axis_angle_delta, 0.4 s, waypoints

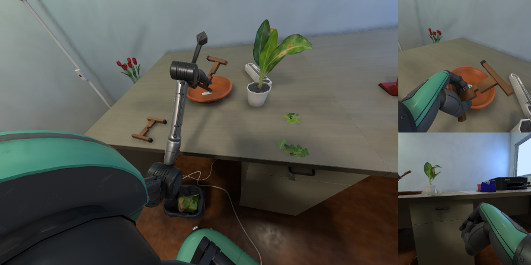R 351 -235 678, 42 71 -57, 86 -10 51, 0, tips 21 44 81, 18 47 124, 7 44 75, -10 40 66, -22 39 60. L 612 394 902, 69 -19 -70, -27 -96 0, 19, tips 15 -30 124, 24 -64 125, 6 -64 125, -11 -43 56, -22 -42 51. Base. Head 38 36. Camera 179 54 1180, 46 50 -73, 60 -79 -16

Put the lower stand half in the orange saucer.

right position: 0.0 0.0 0.0; thumb: 0.1 0.0 0.0; index: 0.0 -0.1 0.0; middle: 0.0 0.0 0.0; ring: 0.0 0.0 0.1; little: 0.0 0.0 0.0
left position: 5.0 3.2 2.0; rotation: -0.95 -0.16 0.28 41.0; gripper: 0.4; thumb: 0.3 -3.3 -1.5; index: -0.3 1.7 -0.6; middle: -0.1 1.7 -0.8; ring: 0.0 0.0 0.0; little: 0.1 0.0 0.0
base: 0.0 0.0 0.0
head: -0.1 0.0
